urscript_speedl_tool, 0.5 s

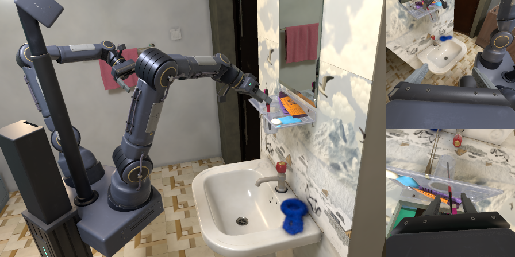R 221 414 1077, 74 67 8, -31 23 92, 50. L -277 357 1272, 62 62 -49, -67 8 -74, 110. Camera 931, -5 42 90, 99 11 0

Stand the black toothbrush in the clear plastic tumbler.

speedl(in_tool([0.000, -0.001, -0.064, 0.00, 0.00, 0.00]), a=5) # right
rq_move(116) # right
speedl(in_tool([0.000, 0.000, 0.000, 0.00, 0.00, 0.00]), a=5) # left
rq_move(0) # left
